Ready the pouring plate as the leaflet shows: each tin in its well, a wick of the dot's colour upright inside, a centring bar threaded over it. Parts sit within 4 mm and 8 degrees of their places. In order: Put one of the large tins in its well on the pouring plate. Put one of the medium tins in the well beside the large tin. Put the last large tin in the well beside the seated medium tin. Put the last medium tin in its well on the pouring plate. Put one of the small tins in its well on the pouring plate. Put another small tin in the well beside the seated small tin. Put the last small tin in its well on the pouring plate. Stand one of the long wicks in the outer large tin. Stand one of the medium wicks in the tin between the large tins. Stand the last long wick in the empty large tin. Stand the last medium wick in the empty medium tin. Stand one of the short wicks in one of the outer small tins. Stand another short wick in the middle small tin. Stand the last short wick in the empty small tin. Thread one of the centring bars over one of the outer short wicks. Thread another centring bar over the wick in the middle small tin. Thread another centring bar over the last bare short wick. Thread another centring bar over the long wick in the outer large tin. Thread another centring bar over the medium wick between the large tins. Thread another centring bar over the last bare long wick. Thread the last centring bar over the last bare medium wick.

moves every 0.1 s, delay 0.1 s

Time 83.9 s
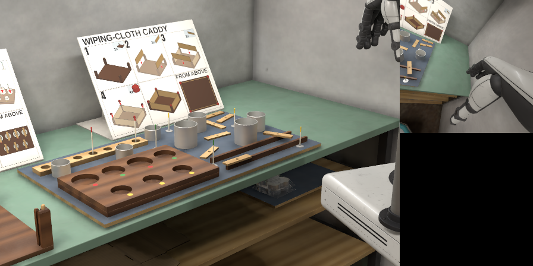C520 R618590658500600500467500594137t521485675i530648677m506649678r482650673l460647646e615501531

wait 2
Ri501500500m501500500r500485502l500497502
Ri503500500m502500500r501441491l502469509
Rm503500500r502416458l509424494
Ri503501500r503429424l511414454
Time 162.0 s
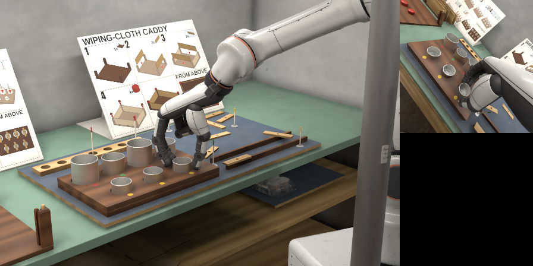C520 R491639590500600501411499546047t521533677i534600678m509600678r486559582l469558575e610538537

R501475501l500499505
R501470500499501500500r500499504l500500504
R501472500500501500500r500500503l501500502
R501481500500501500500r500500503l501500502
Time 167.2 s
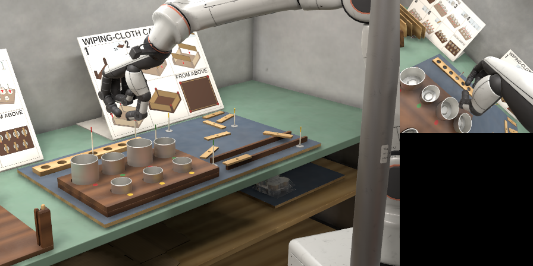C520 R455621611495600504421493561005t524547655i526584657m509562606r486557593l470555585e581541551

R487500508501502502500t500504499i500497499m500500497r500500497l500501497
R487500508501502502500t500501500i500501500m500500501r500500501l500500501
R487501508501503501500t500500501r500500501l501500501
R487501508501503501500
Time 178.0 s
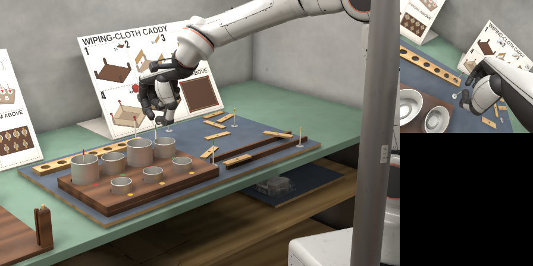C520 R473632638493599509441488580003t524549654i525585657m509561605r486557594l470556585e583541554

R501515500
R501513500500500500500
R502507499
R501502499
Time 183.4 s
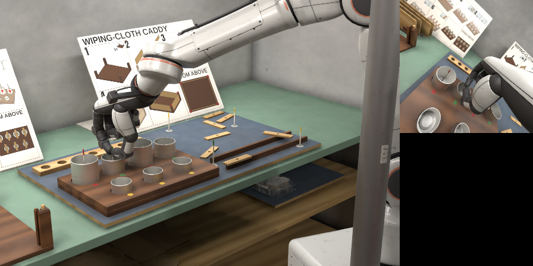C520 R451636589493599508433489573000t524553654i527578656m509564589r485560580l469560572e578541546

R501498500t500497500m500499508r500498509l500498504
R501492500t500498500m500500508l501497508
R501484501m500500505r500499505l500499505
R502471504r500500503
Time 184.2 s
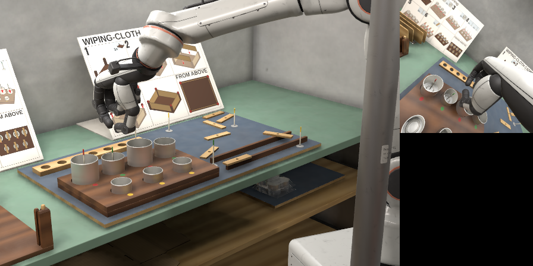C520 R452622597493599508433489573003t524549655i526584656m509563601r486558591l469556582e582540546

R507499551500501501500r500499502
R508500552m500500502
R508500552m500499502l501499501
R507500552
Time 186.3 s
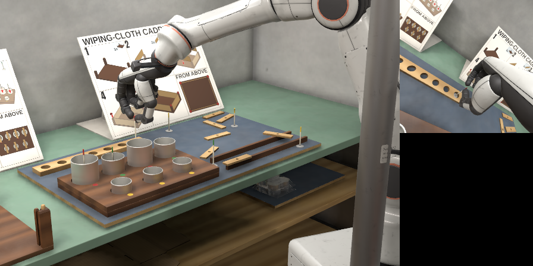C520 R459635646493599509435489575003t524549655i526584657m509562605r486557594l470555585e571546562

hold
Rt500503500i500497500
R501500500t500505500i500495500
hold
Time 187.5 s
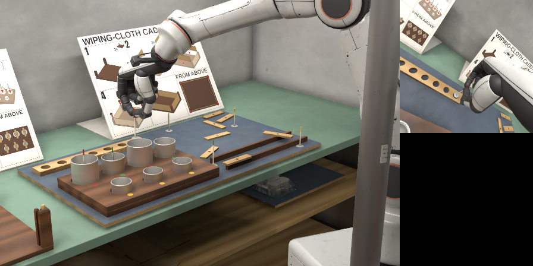C520 R459629644492599509435488575000t524556654i526576657m509562603r486557592l469556583e572545561

R507475462m500500495r500500496l501501496
R508478455t501505498m500500496r500500496
R509481454m500500496r500501496l501501497
R508483453m500500496r500501496l500501497
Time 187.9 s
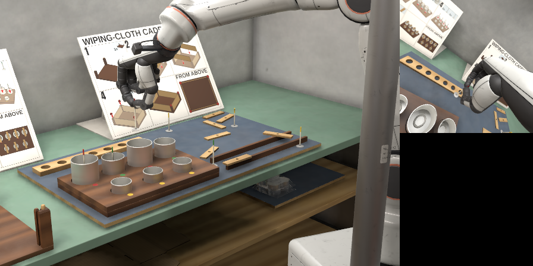C520 R461619627492599510435487575000t524557654i527576656m509562597r486557587l470557578e581541553

R508485452m500500496r500501496l500501497
R508490456m500500496r500501496l500501497
R507495462m500501496r500501496l500501497
R505501473
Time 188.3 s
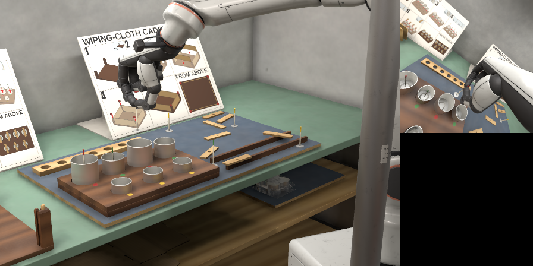C520 R464614608492599510435487575000t524557654i527576656m509562592r486558582l469558574e591539545

R503506484m500502498r499502498l500501498
R502507493
R501505498
hold
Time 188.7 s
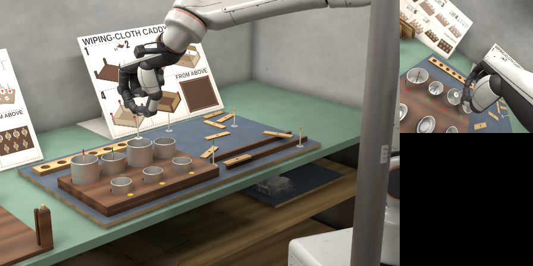C520 R465616601492599510435488575000t524557654i527576656m509564590r486560580l469560572e593538544

R501501500
hold
hold
R502502500
R502505500
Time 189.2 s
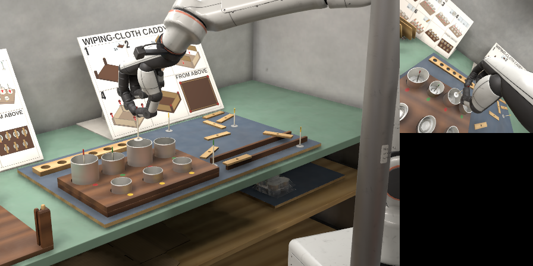C520 R465616601493599509435488575000t524557654i527576656m509564589r486560580l469560572e593538544

R502507501
R502508501
R501512500
R501516500
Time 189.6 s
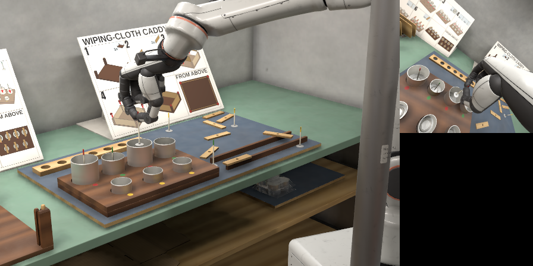C520 R466620602493599509435488575000t524557654i527576656m509564589r486560580l469560572e593538544

R501521499
R501522500
R501520500
R501514500
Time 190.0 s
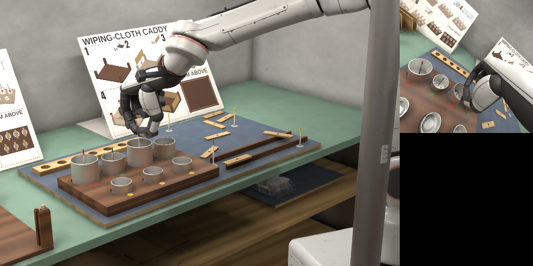C520 R466629602493599509435489575000t524557654i527576656m509564589r486560580l469560572e591539545

R501508500
R501504500
hold
hold
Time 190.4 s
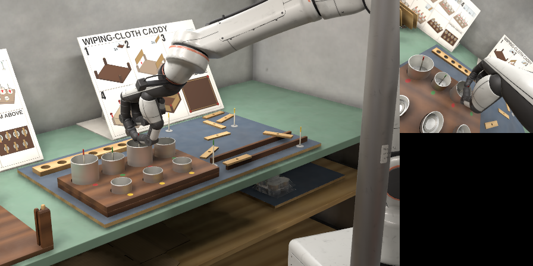C520 R465633602493599509435488575000t524557654i527576656m509564589r486560580l469560572e589539545

R501499500499498500500t501504498i500496498r500501499
R501499500499497500500t500501500i500499500r500501500
Rt500499500i500501500r500499500
Rt500499500i500501500r500499500
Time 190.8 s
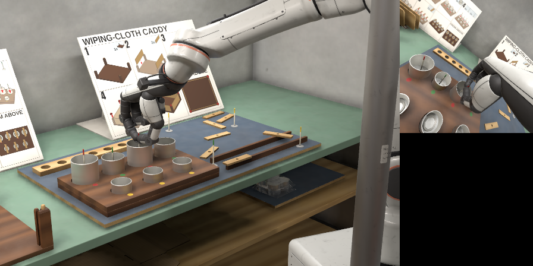C520 R465633602493599508433489573000t524556654i526577657m509564589r486560580l469560572e589539545

Rt500498500i500502500
Rt500497500i500502500
Rt500494500i499506500m500499502r500500502l500499502
R501498500m500499508r500499505
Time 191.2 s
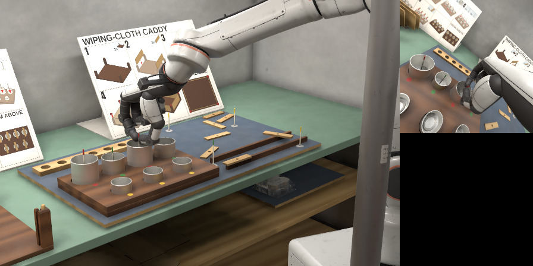C520 R465633602493599508433489573000t524553654i527579657m509564590r486559580l469560572e590539545

R501493500i499504500m500497510l501497507
R502486500m500498510r500498509l501498504
R509478501m500500507l501498507
R519475503m500502505r500499506l501499506
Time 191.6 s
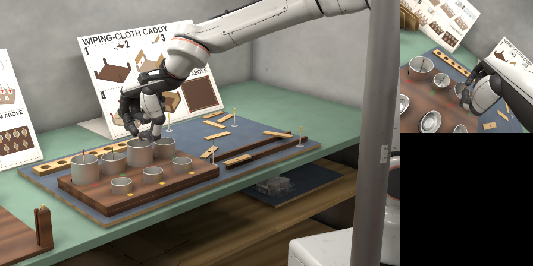C520 R466629602492599508433489573002t524549654i525584657m509561601r486557588l469557578e591539545

R532482505500504500500m500501503r500500503l501499506
R542493507500509500500m500500502r500500503l500500503
R548500508500511500500l500500501
R549504508500511499500
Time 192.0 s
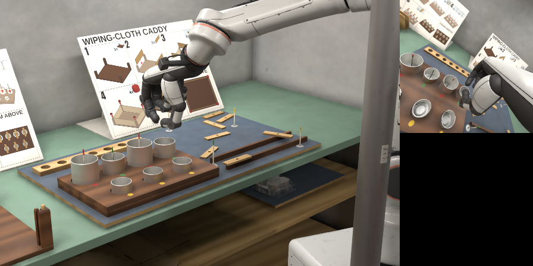C520 R481623604492599509439488578003t524549654i525584657m509562605r486557593l469556584e602538541

R548506508500512499500
R547508508500513499500
R541511507500509498500
R534513506500505498500
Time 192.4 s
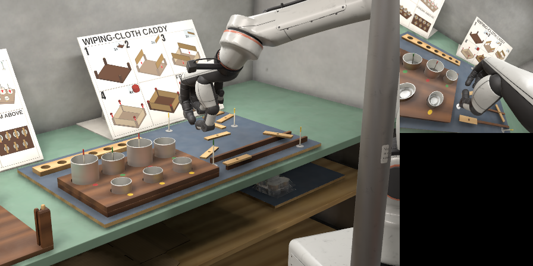C520 R501626607493599510453488588003t524549654i525584657m509562605r486557594l469556584e616539535

R523513504
R513511502
R505509501
R502506500
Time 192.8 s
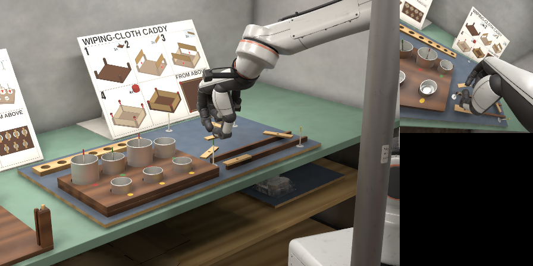C520 R509631608494599510456489589003t524549654i525584657m509562605r486557594l469556584e621541532

hold
hold
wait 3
R500500501
hold
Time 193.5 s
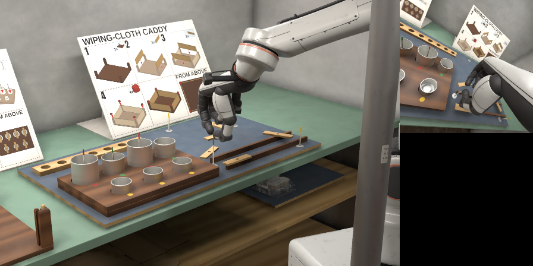C520 R509632608495599510456489589003t524549654i525584657m509562605r486557594l469556584e621540532

hold
hold
R501506500
R501512500
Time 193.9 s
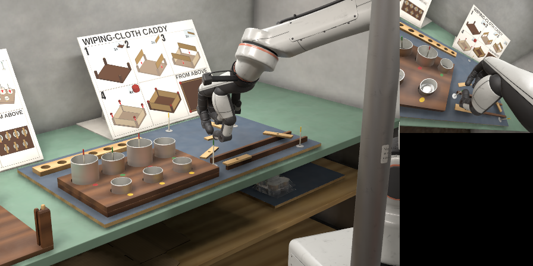C520 R509632609495599510456489589003t524549654i525584657m509562605r486557594l469556584e620540532

R500516500
R500514500
R501509500
hold
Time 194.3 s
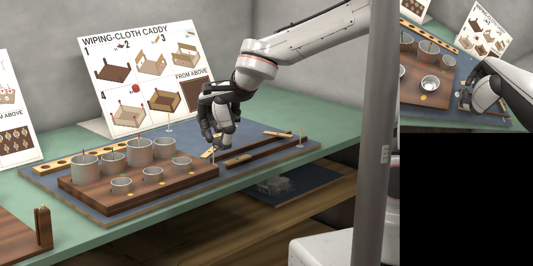C520 R509638609495599510456489589003t524549654i525584657m509562605r486557594l469556584e618540533

hold
hold
R500500500t500502501i500497500
R500501500t500505500i500495500
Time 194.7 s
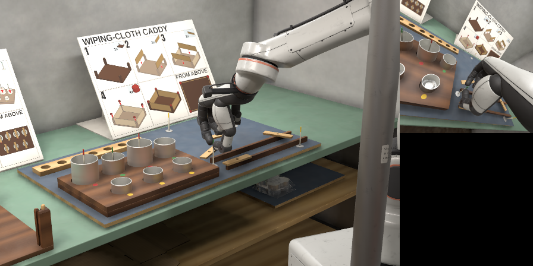C520 R509639609495599510456489589003t524549654i525584657m509562605r486557594l469556584e618540533

hold
Rt500504500i501495500
Rt500503500i501495500
R501498500t500503500i501495500
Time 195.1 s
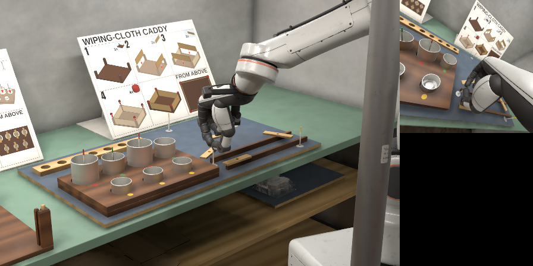C520 R509639609495599510456489589000t524554655i526579657m509562605r486557594l469556584e618540533

R501493500t500504500i500496500
R500487501t500500499i500499499
R497479501t501502498i501497497m500500498r500501498l501500498
R491474502t501504497i501494496m500500495r500500496l501501496
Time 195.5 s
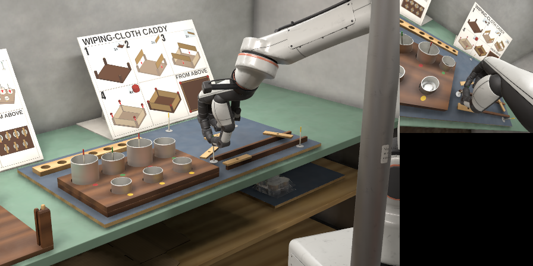C520 R509636609495599510456489589000t524555655i526576657m509562605r486557593l469556584e619540533

R479473504500496500500r500500496
R467476506500491500500t501505498m500500495r500500496l501501496
R460480507500488500500m500500496r500500496l501501497
R457483508500486500500m500500496r500500496l501501497
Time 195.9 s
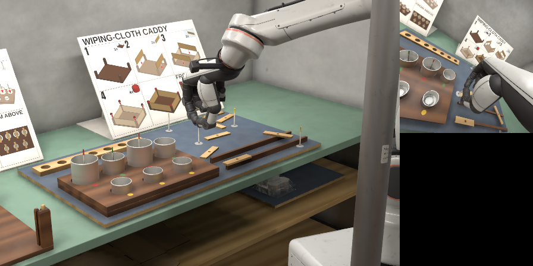C520 R498625610494599510448489585000t524556654i527575656m509562599r486557588l470557580e615539535

R461489507500487501500m500500496r500501496l500501497
R469494506500490502500m500500496r500501496l500501497
R479500504m500500496r499501496l500501497
R487504503m500500496r499501496l500501497
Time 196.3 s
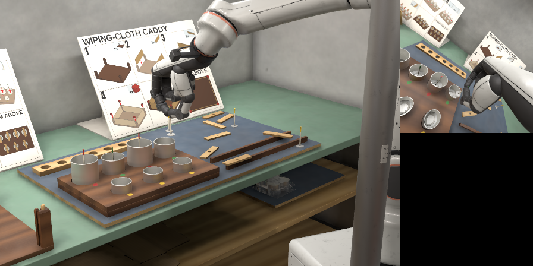C520 R482621613494599508435489575000t524556654i527575656m510562594r486558583l470558576e603538540

R494505501
R500504501m500502498r500502498l500501498
hold
hold
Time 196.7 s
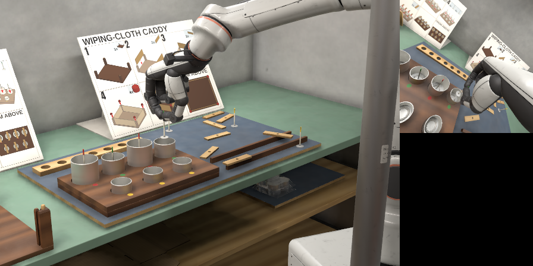C520 R479623614493599508435489575000t524556654i527575656m510563590r486559580l469560573e600538542

Rm500501499r499502499
R501499500
R501500500
R501502500
R501506500
R501508499500499500500
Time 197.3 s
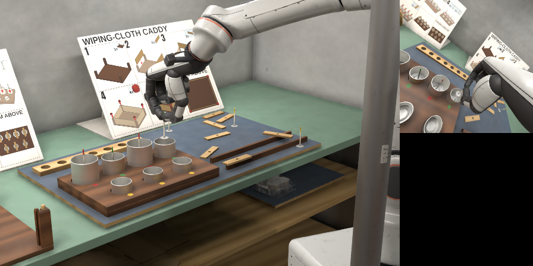C520 R479624614492599509435488575000t524556654i527575656m510564589r485561579l469560572e600538542

R501509499
R501514500500500500500
R501519500
R501519500
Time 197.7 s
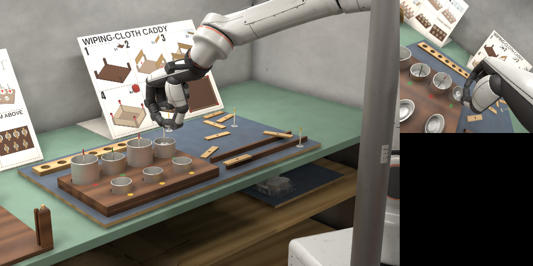C520 R479628614493599509434489574000t524556654i527575656m510564589r485561579l469560572e598538543

R501515500
R501510500
R501505500
R501502500
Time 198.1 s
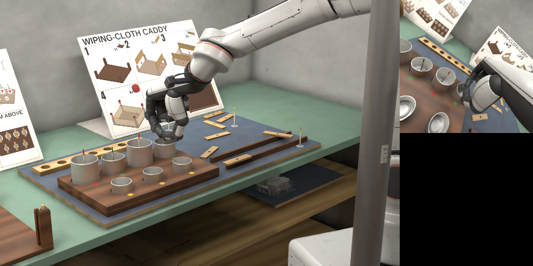C520 R479636614493599509434489574000t524556654i527575656m510564589r485561579l469560572e596538544

hold
hold
hold
R501499500500499500500t500503499i500498499
R501499500500497500500t500500499i500499500
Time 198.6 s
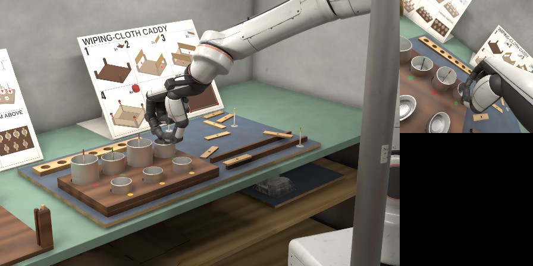C520 R479636614492599509434489575000t524556654i527575656m510564589r485561579l469560572e596538544

Rt500499500i500501500
Rt500498500i500502500
Rt501498500i500503499
Rt500497500
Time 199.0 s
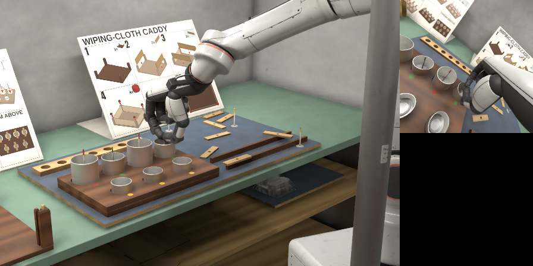C520 R479636614492599508432489573000t524554654i526576656m510564589r485561579l469560572e596538544

Rt500495500i499507500m500498506r500498505l501497503
R501498500t500497501m500497510l500498504
R501491500m499497511r500497510l501497508
R501482501m499500509l500499505
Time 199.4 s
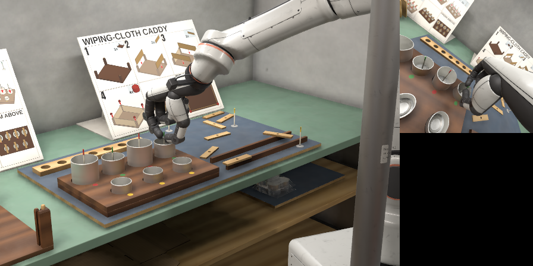C520 R479636614492599508432489573002t524550654i526583656m510562594r486559583l469557575e596538544

R501471506m499501506r500500505
R501466514t500499500m500500503r500500503l501500502
R501476530500499500500m500500503r500500503l501500502
R501494544l501500502
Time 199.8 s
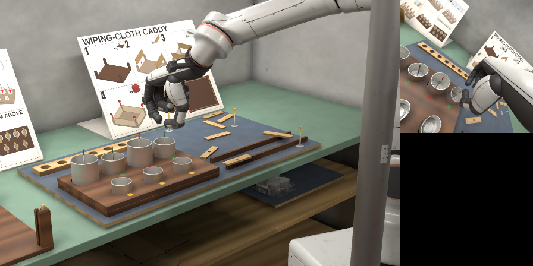C520 R479625617492599509432488573003t524549655i525585656m509562603r486558590l469556580e598538543

R500504552500498500500r500499502l500500503
R501505553
R501505553501499501500r500500501
R501506553501499501500l501499501
